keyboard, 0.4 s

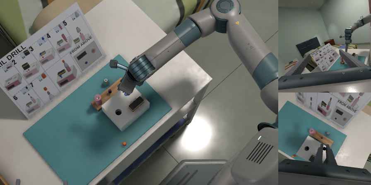R -53 1576 565, -27 95 13, 42 0 91, 13. L -283 1333 155, -1 7 100, 98 21 -1, 128. Camera 1721, 1 95 32, 100 -1 0

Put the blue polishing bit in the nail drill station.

R> d4 f19 s9 q3 x13
